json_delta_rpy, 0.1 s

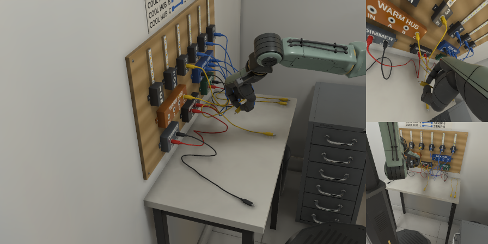R 387 194 165, -7 -12 -99, 96 -26 -4, 0, tips 23 45 128, 24 69 131, 8 54 75, -14 52 67. Base. Camera -223 1052 780, 61 -59 -53, -72 -69 -6

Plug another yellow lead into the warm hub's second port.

{"arm": {"position": {"x": 3.1, "y": 10.5, "z": 3.4}, "rotation": {"roll": 0.5, "pitch": -4.1, "yaw": -5.6}}}
